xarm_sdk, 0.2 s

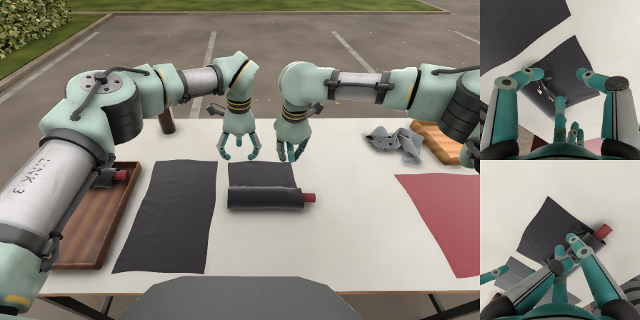R 582 -139 949, 17 -8 -98, -98 -12 -16, 30, tips 0 34 129, 13 13 156, -15 8 156. L 603 3 935, 0 0 -100, 100 0 0, 59, tips 0 38 147, 33 -19 147, -33 -19 147. Base. Head 0 45. Camera 109 -1 1396, 70 0 -71, 0 -100 0
right.set_servo_cartesian([581.6, -139.1, 949.1, -170.6, -5.6, -84.0])
right.set_gripper_position(182)
right.move_thumb(0.0, 33.6, 129.5)
right.move_index(13.5, 12.7, 155.6)
right.move_middle(-15.4, 8.4, 155.5)
left.set_servo_cartesian([602.7, 3.0, 935.0, -179.9, -0.1, 90.2])
left.set_gripper_position(354)
left.move_thumb(0.0, 37.6, 146.9)
left.move_index(32.5, -18.7, 146.7)
left.move_middle(-32.7, -18.6, 146.8)
base.move(0.0, 0.0, 0.0)
head.move(0.1, 44.9)

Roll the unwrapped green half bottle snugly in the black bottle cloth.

right.set_servo_cartesian([570.4, -140.4, 958.1, -164.2, -10.4, -79.9])
right.set_gripper_position(181)
right.move_index(13.5, 12.3, 155.3)
right.move_middle(-15.3, 8.2, 155.5)
left.set_servo_cartesian([606.4, 7.1, 934.7, -179.9, -0.1, 90.2])
left.set_gripper_position(353)
left.move_thumb(0.0, 37.7, 146.8)
left.move_index(32.7, -18.3, 146.6)
left.move_middle(-32.9, -18.6, 146.7)
base.move(0.0, -0.1, 0.0)
head.move(0.2, 44.9)
